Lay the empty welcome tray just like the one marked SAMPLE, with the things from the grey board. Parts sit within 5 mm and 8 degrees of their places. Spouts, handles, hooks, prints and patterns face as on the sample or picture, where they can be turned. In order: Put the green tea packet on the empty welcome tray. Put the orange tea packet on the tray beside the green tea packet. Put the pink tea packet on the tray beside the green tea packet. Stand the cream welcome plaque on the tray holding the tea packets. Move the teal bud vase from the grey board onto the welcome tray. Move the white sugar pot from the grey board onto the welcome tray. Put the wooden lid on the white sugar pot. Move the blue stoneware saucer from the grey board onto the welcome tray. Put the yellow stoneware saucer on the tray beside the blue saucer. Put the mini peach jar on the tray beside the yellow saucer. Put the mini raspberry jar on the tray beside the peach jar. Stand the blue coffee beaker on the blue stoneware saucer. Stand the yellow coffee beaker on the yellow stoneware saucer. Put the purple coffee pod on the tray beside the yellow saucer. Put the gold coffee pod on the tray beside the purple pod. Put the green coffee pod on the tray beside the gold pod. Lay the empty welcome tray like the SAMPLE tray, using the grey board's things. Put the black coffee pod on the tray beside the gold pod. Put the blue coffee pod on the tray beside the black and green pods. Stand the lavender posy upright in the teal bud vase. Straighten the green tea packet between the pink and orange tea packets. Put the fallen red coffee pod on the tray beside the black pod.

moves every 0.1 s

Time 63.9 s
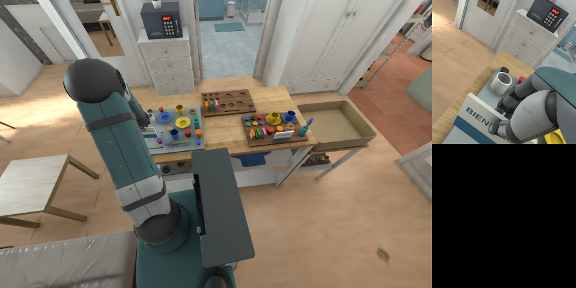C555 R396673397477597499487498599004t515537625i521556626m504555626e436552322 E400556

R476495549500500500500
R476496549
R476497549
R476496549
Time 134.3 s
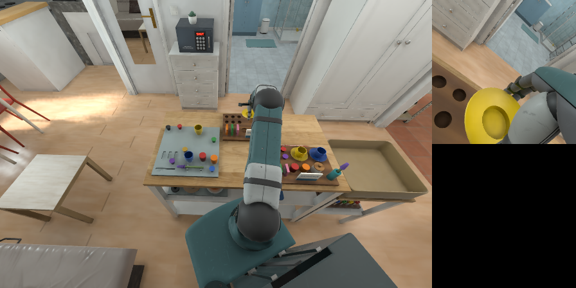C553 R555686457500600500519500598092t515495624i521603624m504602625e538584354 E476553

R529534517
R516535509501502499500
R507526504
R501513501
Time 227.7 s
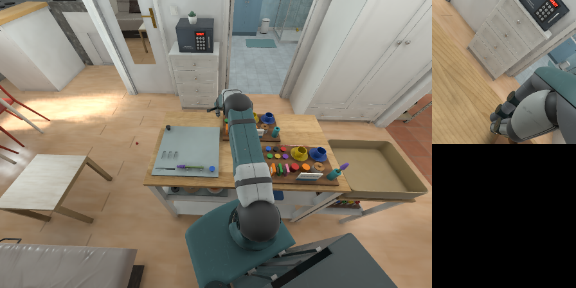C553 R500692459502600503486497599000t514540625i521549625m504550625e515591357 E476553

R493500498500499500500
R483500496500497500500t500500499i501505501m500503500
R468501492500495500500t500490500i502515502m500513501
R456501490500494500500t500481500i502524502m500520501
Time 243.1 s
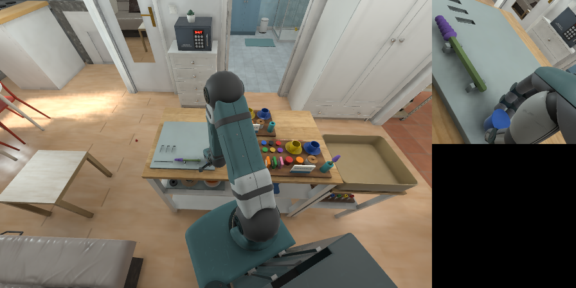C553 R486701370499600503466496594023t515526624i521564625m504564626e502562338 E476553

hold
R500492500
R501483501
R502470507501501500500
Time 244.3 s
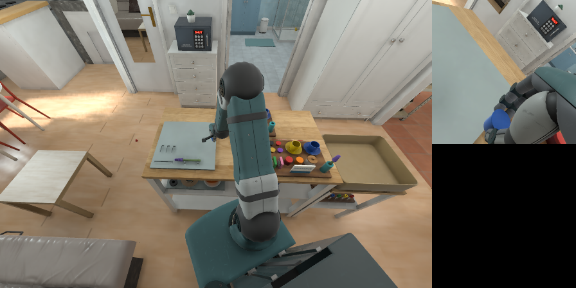C553 R494684405499600508479492597023t515526624i521564625m504564625e512555335 E476553

R514499556503504500500
R514498555503504500500
R515498556503504500500
R514499556503503500500
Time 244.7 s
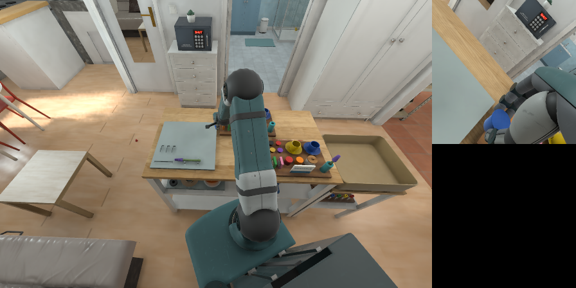C553 R499684428500599512485489598023t515526624i521564625m504564625e515563343 E476553

R514499556503503499500
R513499556503503499500
R514499556503503500500
R514499556503502500500
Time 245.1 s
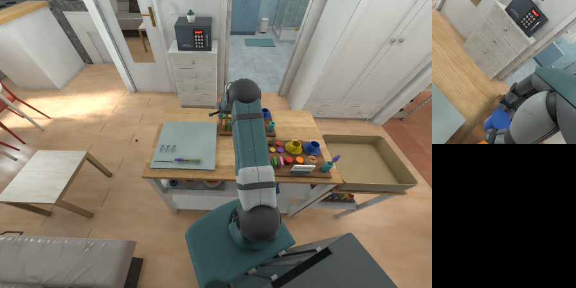C553 R505684450501599514489486598023t515526624i521564625m504564625e517575351 E476553

R513499556503502499500
R513503555503502499500
R512509552504502500500
R509523542
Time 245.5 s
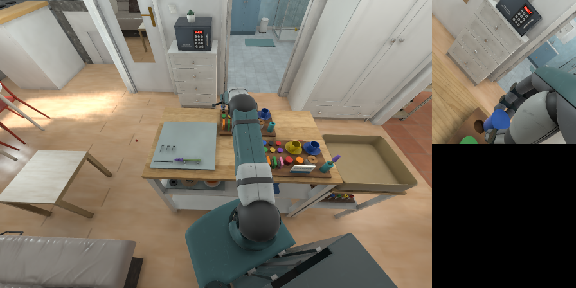C553 R510685473502598517491483598023t515526624i521564625m504564625e520595358 E476553

R507534530502501500500
R504535515
R501526505502500500500
R500514501
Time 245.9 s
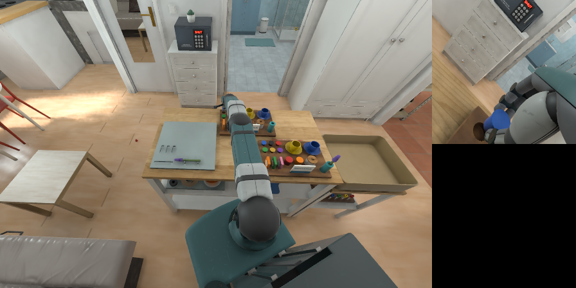C553 R512696480502598518492482598023t515526624i521564625m504564625e520617361 E476553

hold
hold
Rt501505499m500499500
hold
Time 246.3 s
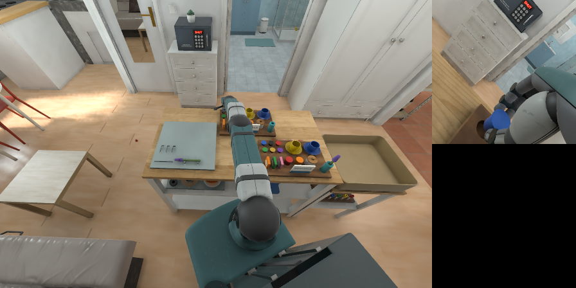C553 R512698481502598520492481598023t515526624i521564625m504564625e520619361 E476553

R499502500
R498504500499500500500
R499507499
R500508499
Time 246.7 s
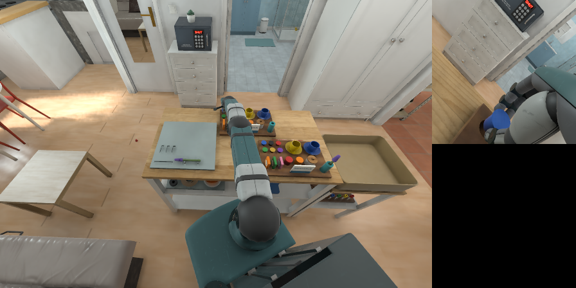C553 R511700481502598519492481598023t515526624i521564625m504564626e520621361 E476553

R500510500
R500510500
hold
hold
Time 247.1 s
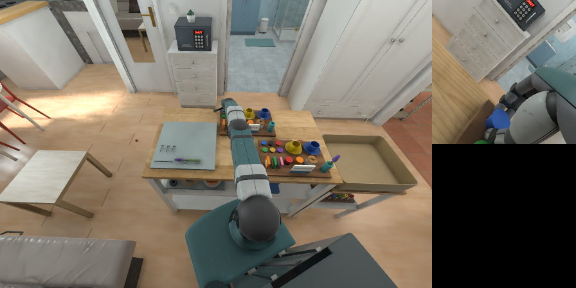C552 R512703481502598519492481598022t516527624i521564626m504564626e520625361 E476553

R500503500
hold
hold
Rt501503500i500497500
Rt500501500i500499500m500499500
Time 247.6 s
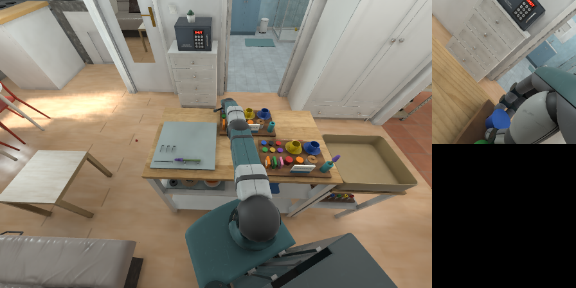C552 R511703481502598519492481598023t515527624i521564626m504564626e520625361 E476553

Rt500499500i500501500m500501500
Rt500496500i500503500m500503500
Rt500494500i500505500m500505500
Rt500493500i500507499m500508499
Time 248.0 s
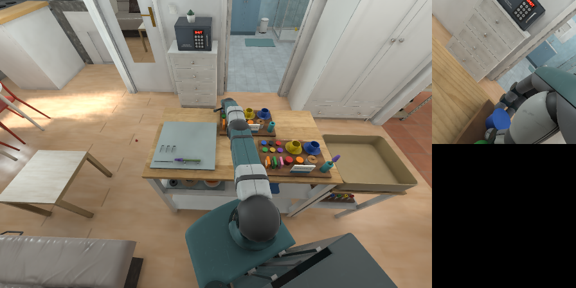C553 R511703481502598519492481598026t515526624i521568626m504567626e520625361 E476553

Rt500491500i500505499m500505499
Rt500491501i500502500
R500501499t500490501
R500494499t500490501
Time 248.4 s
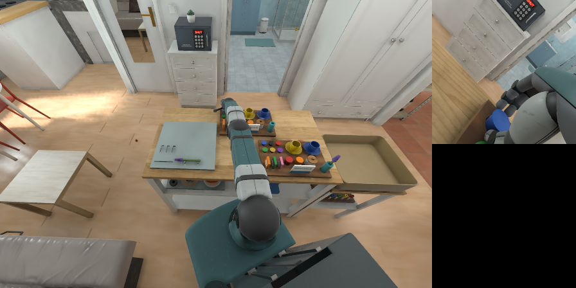C553 R511702481502598519492481598033t515524623i521572626m504572625e520625360 E476553

R500486498499499499500t500489502
R498476496499498498500
R496470494498497497500t500500501
R492476486494494495500t500507499
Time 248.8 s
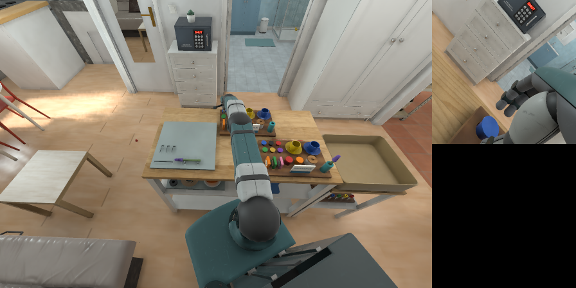C553 R511694479504598517489483598043t515514625i521572626m504572625e520613361 E476553

R488488479491491493500t500509499i500498499m500498500
R485496475489488491500t500505499i500497499m500499500
R484499474489487491500t500504499i500496499m500499500
R484500474489486491500t500501500i499500500
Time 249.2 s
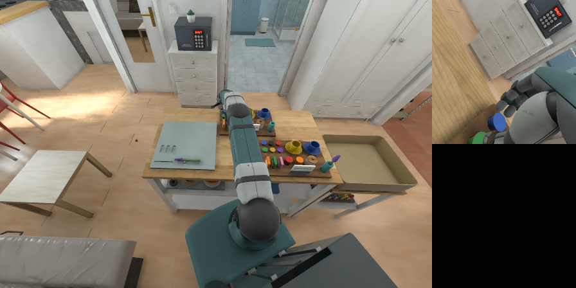C553 R506691470514599505473499596033t515522624i521569625m504571625e517603360 E476553

R485500474489486491500t500503500i500499500m500499500
R484500474489486492500t500501500i500501500
R484500474489486492500t500503500i500499500
R484500473489485492500t500499500i500502500m500501500
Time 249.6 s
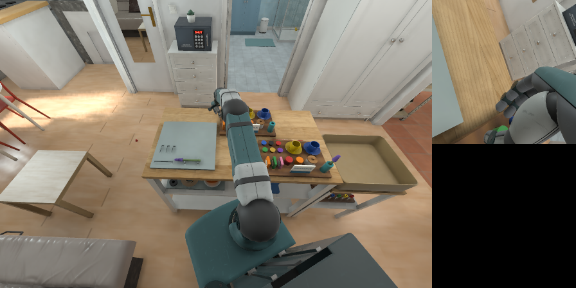C553 R500691459525597495456517588031t515524624i521569625m504570625e513597358 E476553

R484500473489485493500t500503500i500499500m500499500
R485500473489485493500t500499500i500501500m500500501
R485500474489485494500
R485501474489485494500
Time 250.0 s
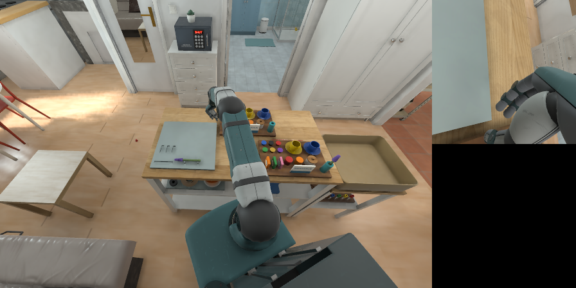C553 R494691447537592487441534573031t515524624i521569625m504570626e509594357 E476553

R485501474490485494500
R485500474490484495500m500500499
R485500474490484495500
R485501474489484495500
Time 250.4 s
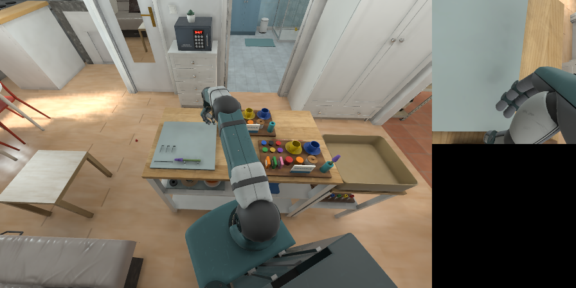C553 R489691437547587484430548553031t515523624i521570625m504570625e505592356 E476553

R485501474489484495500
R486501474490484496500
R486500474490484496500
R486500474490484496500
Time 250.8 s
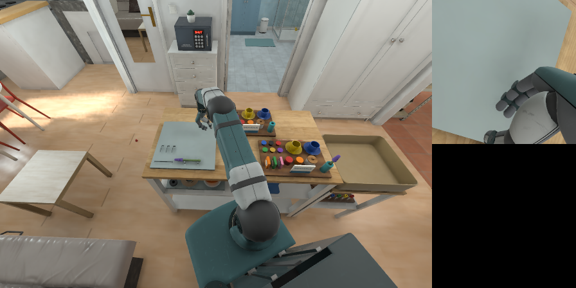C553 R483691426556581485423558528031t515523624i521570625m504570625e500592354 E476553

R486501474489484497500
R487501474489484497500
R487500475489484497500
R487500475490484498500
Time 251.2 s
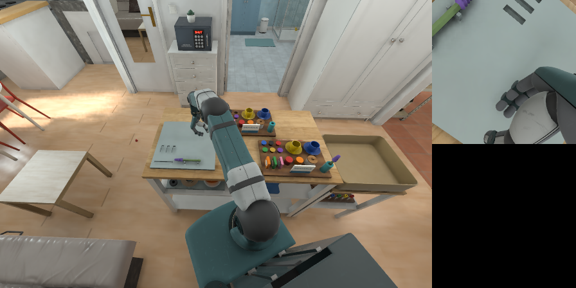C553 R478691416563577487423564501031t515523624i521570625m504570625e495592352 E476553

R487501475490484498500
R487501475489484498500
R487500475489484498500
R487500475489484498500
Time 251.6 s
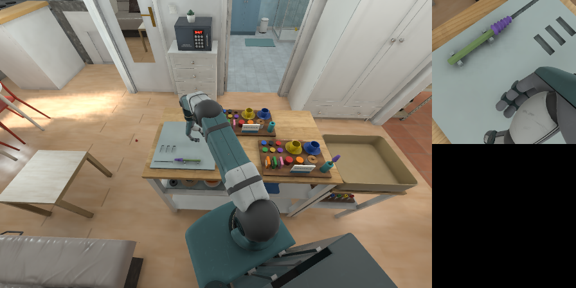C553 R472691405568573491428564474031t515523624i521570625m504570625e490593350 E476553

R488500475489484499500
R488501475489484499500
R488500475489484499500
R488500475489484499500
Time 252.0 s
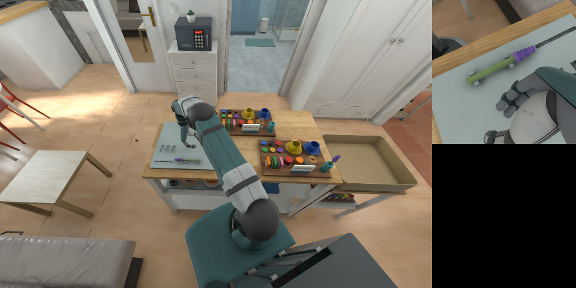C553 R467691395570571496438559449031t515523624i521570625m504570625e484594348 E476553

R488500475488484499500
R489500476488485499500
R489501476488485499500
R488500475488485499500
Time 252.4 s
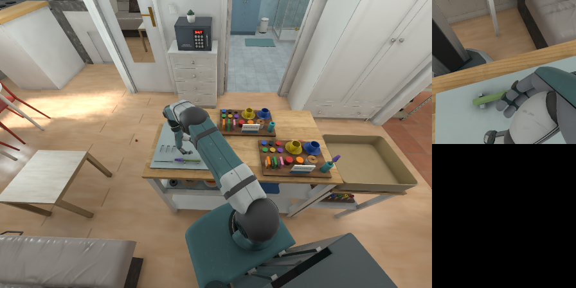C553 R463691387571570500450551430031t515523624i521570625m504570625e479596345 E476553

R488500475488485499500
R488500476488485500500
R489501476487485500500
R489500476487485499500
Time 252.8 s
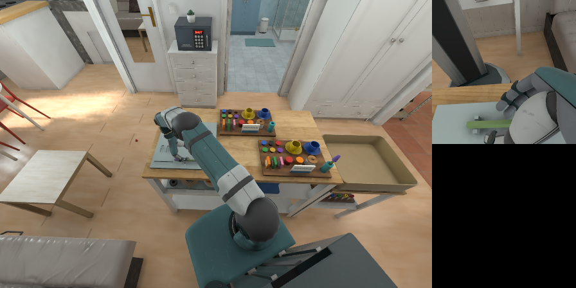C553 R457691375571570504471536411031t515523624i521570625m504570625e472598341 E476553

R489500476487486499500
R489500477488486499500
R490500479489488499500
R492499484491490499500
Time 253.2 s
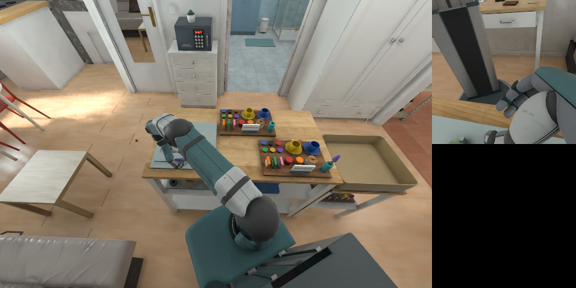C553 R452691366571570506489520403031t515523624i521570625m504570625e466602337 E476553

R495500489493493500500
hold
R500500499
hold
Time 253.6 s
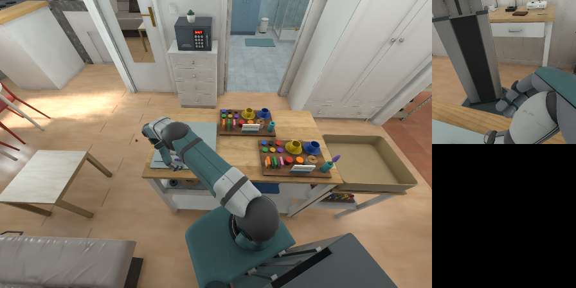C553 R451691363571570507496514401031t515523624i521570625m504570625e465603336 E476553

hold
B504500500
B516500500
B530500500
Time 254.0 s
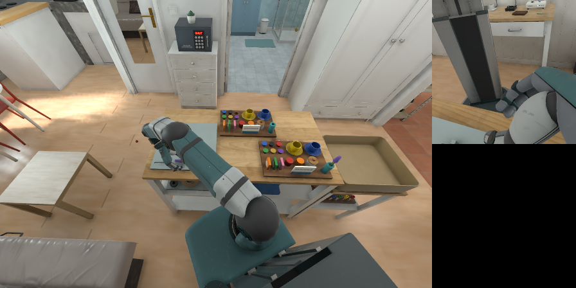C552 R450691363571571507496514401031t515523624i521570625m504570625e465603335 E476553

B536500500
B529500500
hold
hold
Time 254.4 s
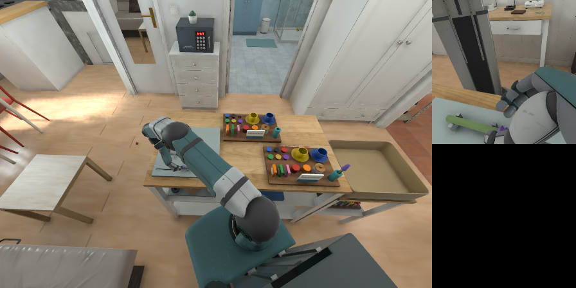C553 R451691363571570506495513401031t515523624i521570625m504570625e465603335 E476553

hold
hold
hold
hold
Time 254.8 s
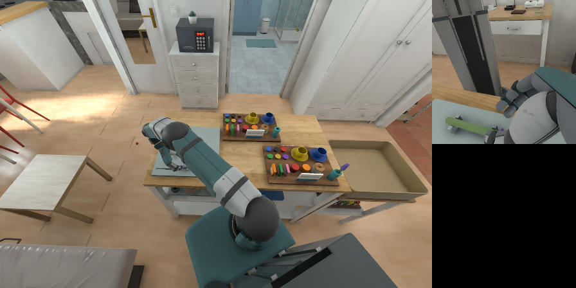C553 R451691363571570507496514401031t515523624i521570625m504570625e465603336 E476553

hold
hold
R500507500
R500514500
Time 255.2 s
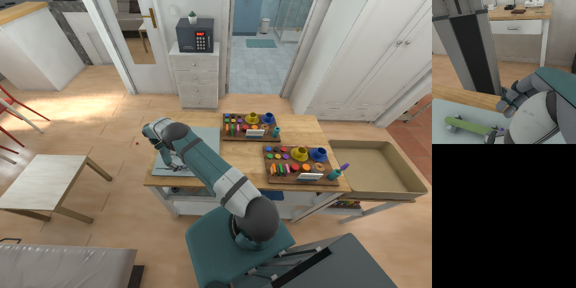C553 R451693363571570507496514401031t515523624i521570625m504570625e465604336 E476553

R499519500
R499520500
R499519500
R500516500
